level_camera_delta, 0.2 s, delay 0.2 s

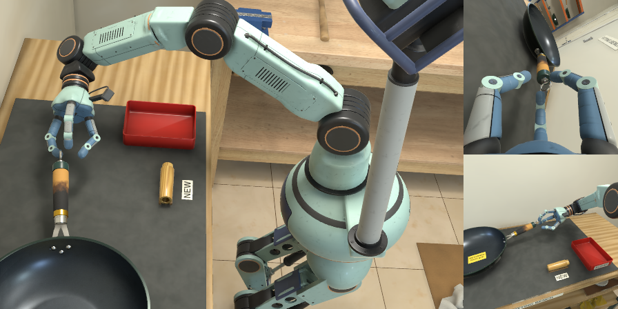R -229 961 903, 8 26 -96, -86 -48 -20, 37, tips 0 -27 145, 22 13 145, -24 13 146. Base. Camera 1102, 9 72 69, 99 -13 0

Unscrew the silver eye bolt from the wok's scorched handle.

R499494520500500500501t500499502i502501502m499501502 B500500500
